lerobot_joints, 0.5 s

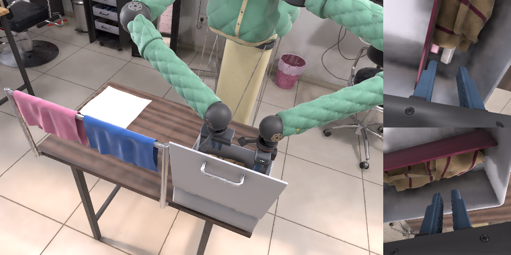R joints 78 -4 -101 74 98 -82 61, 660 297 884, -31 -4 -95, 27 -96 -5, 14. L joints 88 70 -120 113 76 -61 -23, 617 455 843, -1 -1 -100, -94 -35 1, 30. Torso joints 781. Camera 1330 587 1653, -62 -38 -69, -60 80 10
{"right_j1.pos": 77.9, "right_j2.pos": -3.6, "right_j3.pos": -101.4, "right_j4.pos": 74.1, "right_j5.pos": 98.2, "right_j6.pos": -82.0, "right_j7.pos": 60.9, "right_grip.pos": 12, "left_j1.pos": 88.1, "left_j2.pos": 70.2, "left_j3.pos": -119.6, "left_j4.pos": 112.8, "left_j5.pos": 76.0, "left_j6.pos": -61.5, "left_j7.pos": -23.2, "left_grip.pos": 27, "t1.pos": 781.4}

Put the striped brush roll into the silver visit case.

{"right_j1.pos": 77.9, "right_j2.pos": -3.6, "right_j3.pos": -101.4, "right_j4.pos": 74.2, "right_j5.pos": 98.2, "right_j6.pos": -82.0, "right_j7.pos": 60.9, "right_grip.pos": 12, "left_j1.pos": 87.7, "left_j2.pos": 70.1, "left_j3.pos": -119.8, "left_j4.pos": 112.7, "left_j5.pos": 75.2, "left_j6.pos": -60.7, "left_j7.pos": -26.9, "left_grip.pos": 27, "t1.pos": 781.4}
